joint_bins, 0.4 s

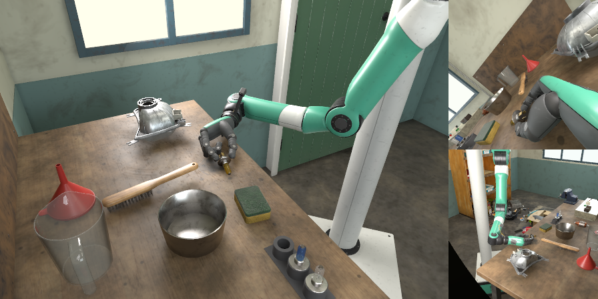R joints 103 13 74 78 -99 -13, 229 -458 25, 80 54 -24, 56 -83 0, 16, tips 22 31 153, 23 80 155, 9 54 92. Camera 977 -211 582, -79 -25 -56, -31 95 0

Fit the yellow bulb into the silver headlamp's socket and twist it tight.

128 128 128 128 128 128 14 128 131 128 128 123 128 128 128 128
